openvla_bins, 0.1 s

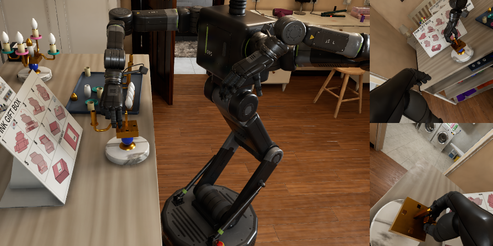R -237 1 1240, -8 85 52, 6 53 -85, 8, tips 15 34 125, 25 57 126, 7 57 125, -10 43 56, -22 42 51. L 168 -87 1051, -6 85 52, 97 -7 22, 96, tips 15 12 123, 21 -106 124, 4 -106 125, -13 -107 122, -28 -104 102. Base. Camera 1652, 5 -85 -52

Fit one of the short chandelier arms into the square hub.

128 128 128 128 128 128 24 128 127 128 128 129 128 128 129 128 128 128 128 128 128 128 128 128 128 128 128 128 255 128 128 128 128 128 128 128 128 128 128 128 128 128 128 128 128 128 128
